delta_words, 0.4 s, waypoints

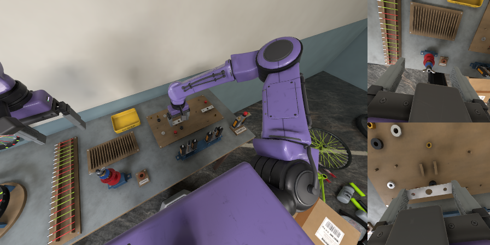R -27 554 407, 0 100 0, 88 0 48, 89. L -357 308 186, 0 100 0, 89 0 45, 94. Base. Head -27 55. Camera 620, 0 82 58, 100 0 0

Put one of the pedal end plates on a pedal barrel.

R right 34 up 68 near 108 tipaway 0 close 10 L near 1 tipaway 0 B500500500
